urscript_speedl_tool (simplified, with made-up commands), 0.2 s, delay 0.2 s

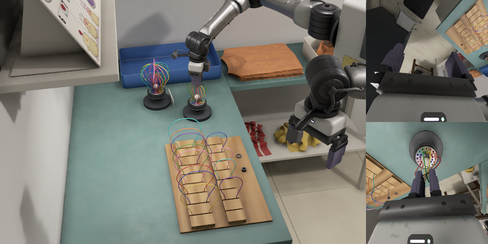R 23 990 1591, -3 100 4, 26 -3 97, 14. L 259 648 756, 0 100 0, -60 0 80, 94. Base. Camera 1976, -2 60 80, 100 3 0

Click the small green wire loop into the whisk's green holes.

right: speedl(in_tool([0.006, -0.017, -0.012, 0.12, -0.13, 0.00]), a=5)
right: rq_move(218)
left: speedl(in_tool([0.000, 0.000, 0.000, 0.00, 0.00, 0.00]), a=5)
left: rq_move(0)
set_base([0.000, 0.000, 0.00])
